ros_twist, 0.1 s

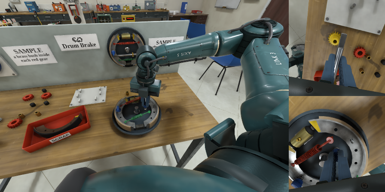R 392 -203 83, 1 0 -100, -68 -73 0, 7. L 544 392 154, 0 0 -100, 96 -30 0, 10. Base. Head -29 43. Camera 102 -40 435, 65 -35 -68, -48 -88 0

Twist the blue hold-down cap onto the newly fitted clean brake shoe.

right_twist: {linear: {x: 0.000, y: -0.001, z: 0.041}, angular: {x: 0.00, y: 0.00, z: -0.66}}
right_gripper: {position: 0.000}
left_twist: {linear: {x: 0.000, y: 0.000, z: 0.000}, angular: {x: 0.00, y: 0.00, z: 0.00}}
left_gripper: {position: 0.000}
cmd_vel: {linear: {x: 0.000, y: 0.000}, angular: {z: 0.00}}
head: {pan: 0.00, tilt: 0.00}
